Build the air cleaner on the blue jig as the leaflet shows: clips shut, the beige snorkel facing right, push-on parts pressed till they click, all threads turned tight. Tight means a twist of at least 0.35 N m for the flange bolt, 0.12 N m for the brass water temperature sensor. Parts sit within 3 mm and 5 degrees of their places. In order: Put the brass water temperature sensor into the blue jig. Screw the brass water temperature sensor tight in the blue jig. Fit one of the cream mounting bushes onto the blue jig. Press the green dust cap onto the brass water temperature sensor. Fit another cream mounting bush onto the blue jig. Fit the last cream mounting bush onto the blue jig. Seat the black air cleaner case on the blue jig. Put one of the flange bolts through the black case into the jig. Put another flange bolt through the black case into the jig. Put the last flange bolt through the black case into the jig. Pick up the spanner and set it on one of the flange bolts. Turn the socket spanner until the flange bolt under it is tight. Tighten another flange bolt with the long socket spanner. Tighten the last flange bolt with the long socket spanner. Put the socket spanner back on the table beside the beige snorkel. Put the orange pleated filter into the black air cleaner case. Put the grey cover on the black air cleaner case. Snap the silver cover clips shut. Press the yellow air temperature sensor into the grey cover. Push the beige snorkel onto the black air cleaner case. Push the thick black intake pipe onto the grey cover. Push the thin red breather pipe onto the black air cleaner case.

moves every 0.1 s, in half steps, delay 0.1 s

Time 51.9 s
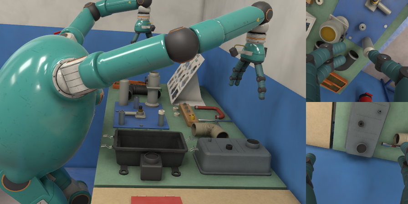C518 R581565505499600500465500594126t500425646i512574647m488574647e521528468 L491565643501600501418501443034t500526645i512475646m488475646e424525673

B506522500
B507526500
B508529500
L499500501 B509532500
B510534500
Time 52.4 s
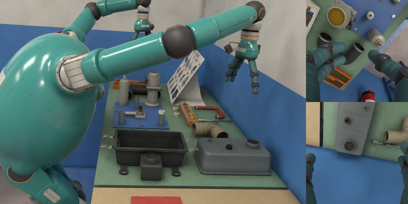C518 R580565519499600500465500594126t500425646i512574647m488574647e520528480 L490566657501600501418501442034t500526645i512475646m488475646e423525685

B510535500
B510537500
B510537499
B510536499
B510535500
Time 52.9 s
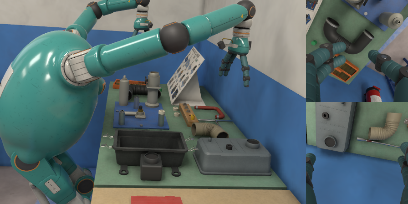C518 R578565539499600499466500594126t500425646i512574647m488574647e518528500 L488566678501600501418501443034t500526645i512475646m488475646e422525706

B509533500
B508530500
B507527500
B507523500
B506519500
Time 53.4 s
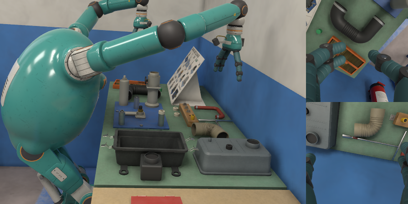C518 R577565557499600499466500594126t500425646i512574647m488574647e516528518 L487566695501600501418501443034t500526645i512475646m488475646e420525724

B504515500
B502510500
hold
hold
hold
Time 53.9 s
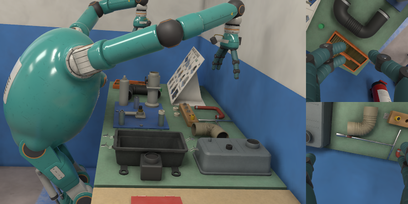C518 R576565563499600499466500594126t500425646i512574647m488574647e516528526 L486566701501600501418501443034t500526645i512475646m488475646e420525731

hold
hold
hold
hold
L523536519
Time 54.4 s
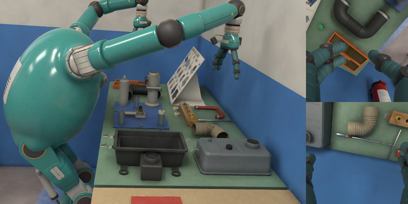C518 R576565562499600499466500594126t500425646i512574647m488574647e516528525 L486566701501600501418501443034t500526645i512475646m488475646e420525731

L548572540
L558588549
L558586549500500500500
L557584548e537524499
L557584548500500500500e542524496
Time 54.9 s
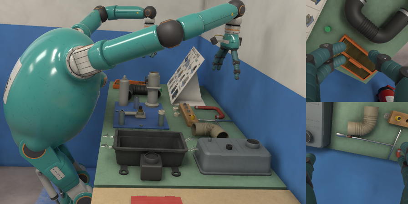C518 R577565562499600499466500594126t500425646i512574647m488574647e516528525 L499585712500600500418500443034t500526645i512475646m488475646e426531732

L557584548e545530496
L557584548500500500500e548532493
L557588548
L555586546
L545582537501500499500
